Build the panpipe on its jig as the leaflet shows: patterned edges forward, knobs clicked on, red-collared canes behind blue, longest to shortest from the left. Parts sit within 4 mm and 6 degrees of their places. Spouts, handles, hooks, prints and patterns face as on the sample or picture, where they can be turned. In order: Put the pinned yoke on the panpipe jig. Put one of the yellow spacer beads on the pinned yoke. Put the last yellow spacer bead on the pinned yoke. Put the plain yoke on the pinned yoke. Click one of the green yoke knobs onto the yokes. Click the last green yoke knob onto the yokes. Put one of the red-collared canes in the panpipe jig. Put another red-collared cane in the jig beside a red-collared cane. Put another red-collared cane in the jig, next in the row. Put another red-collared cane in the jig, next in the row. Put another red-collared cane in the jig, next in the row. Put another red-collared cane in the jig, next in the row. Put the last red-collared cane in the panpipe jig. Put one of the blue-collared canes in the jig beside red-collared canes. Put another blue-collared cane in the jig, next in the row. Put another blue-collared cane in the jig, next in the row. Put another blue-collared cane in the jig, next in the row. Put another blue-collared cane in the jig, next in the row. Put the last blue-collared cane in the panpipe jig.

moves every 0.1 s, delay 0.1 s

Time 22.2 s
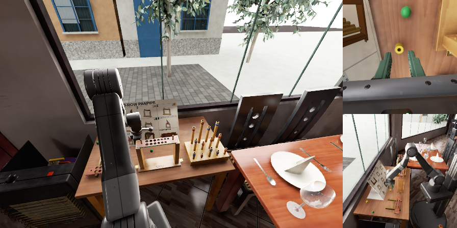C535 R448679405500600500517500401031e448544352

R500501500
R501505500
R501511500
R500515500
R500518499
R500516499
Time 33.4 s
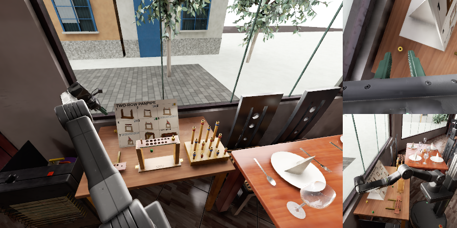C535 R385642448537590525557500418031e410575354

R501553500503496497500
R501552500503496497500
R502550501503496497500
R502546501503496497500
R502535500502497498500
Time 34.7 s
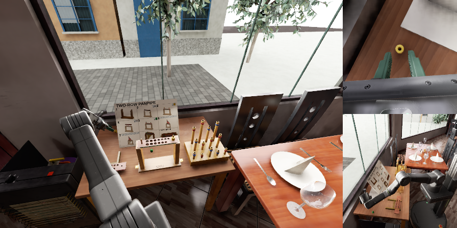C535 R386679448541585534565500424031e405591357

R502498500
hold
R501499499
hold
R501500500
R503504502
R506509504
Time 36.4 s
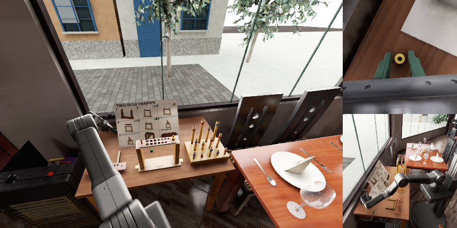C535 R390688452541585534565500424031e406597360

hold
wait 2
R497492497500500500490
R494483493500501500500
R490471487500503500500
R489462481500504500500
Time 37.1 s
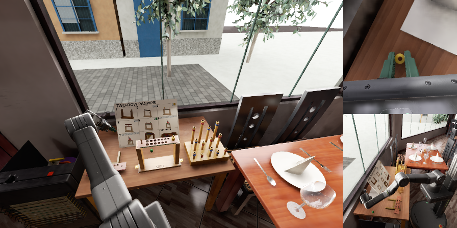C535 R388683450541585534564500423017e406595359

R492456476500505500500
R499455473500505500500
R507457470500505500500
R516460468499506500500
R525465467499507500500
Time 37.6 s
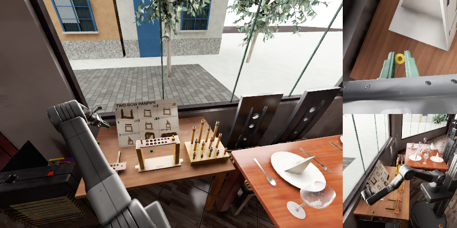C535 R387661437544585531557500418017e406574350

R531470467500508500500
R536474468500508499500
R539477469499507499500
R540479469499506500500
R541480469500506500500
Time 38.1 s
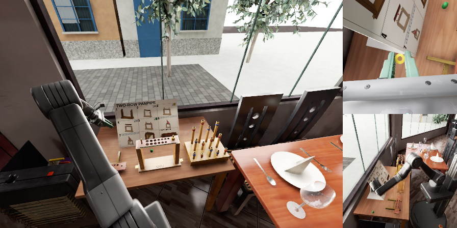C535 R403647421547585525547500412017e416550340

R541480469500506500500
R540480470500506500500
R540479470500505500500
R540479469499505499500
R540479469499506499500
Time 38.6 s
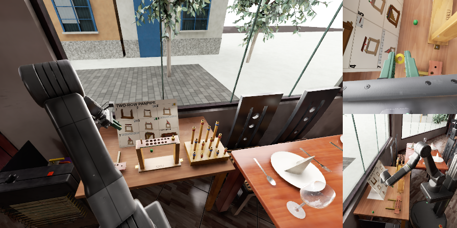C535 R426635404549585520537501407017e431532329

R540480469500506500500
R540480469500505500500
R540480469500505500500
R540480470500506500500
R539481470500506500500
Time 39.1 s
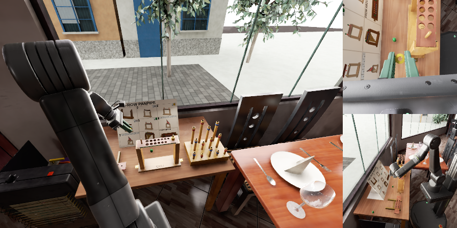C535 R448625387551585515527501404017e446520315

R536490472499506499500
R531501476499506499500
R519510486500504499500
R507514494500502500500
R500510498
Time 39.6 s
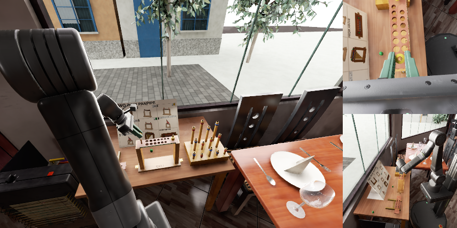C535 R463624376553585510518500402017e455514305

hold
hold
hold
R501501500
R501503501
R500504501
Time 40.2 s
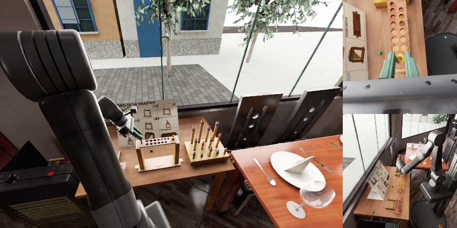C535 R463626376552585509518500402017e455515307

R500505500
R500505499
R500505499
R500506499
R501506499
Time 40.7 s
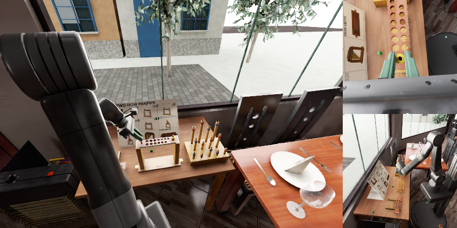C535 R463628376552585509518500402017e454516309

R501505499
R500505499
R500505500
R500505500
R500505499
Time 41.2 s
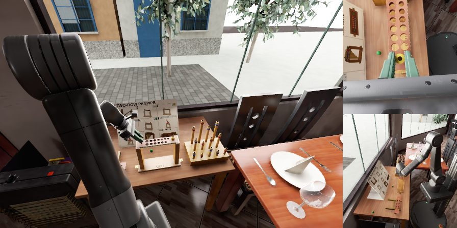C535 R463632376552585509518500402017e452517311

R500506499
R500506499
R501505499
R501505499
R500504500
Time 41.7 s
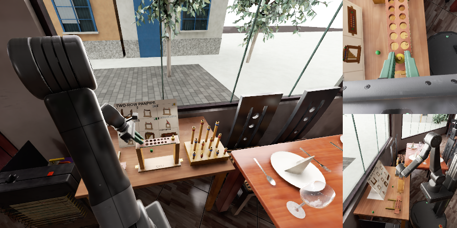C535 R463635376552585509518500402017e451518313

R500502500
hold
hold
R500500499500500500511
hold
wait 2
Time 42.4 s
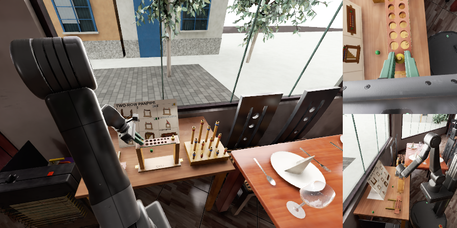C535 R463637376552585509518500402017e451518314

hold
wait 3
R501491499
R500481499
R495469498500500503500
R488465498500500505534
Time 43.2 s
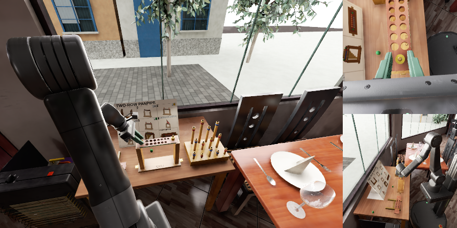C535 R463633376552585509518500402028e452517311

R476485495499500509500
R463511493498500511500
R456526493497500512500
R454530493497500511500
R454531492498500511500
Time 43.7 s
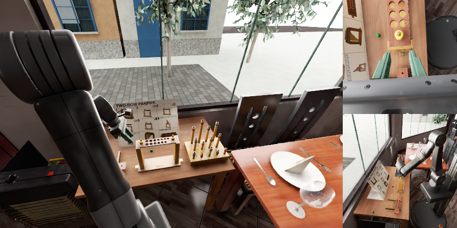C535 R448630374538592507518500402045e452515306

R453532491498500511500
R454531491498500511500
R454531492498500511500
R454531492498500512500
R455531492498500512500
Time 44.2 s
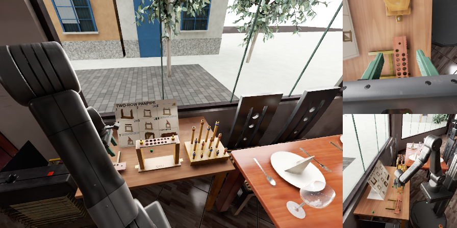C535 R423647370520598503518500402062e440521313

R463533494499500511500
R473534495499500510500
R486528497499501508500
R495519499499500505500
R500509499
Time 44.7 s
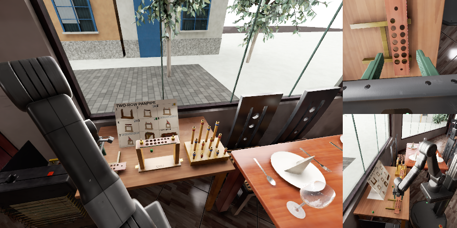C535 R406663367503600501518500402062e428529320

hold
R501500499
hold
hold
hold
R501506500
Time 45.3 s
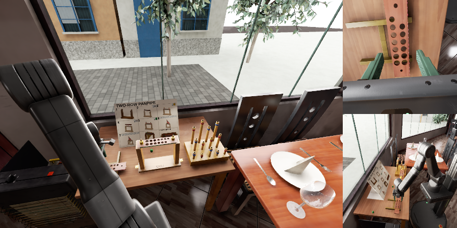C535 R405667367500600500518500402062e427530322

R501514500
R500523501
R501529500
R501528500
R501523500
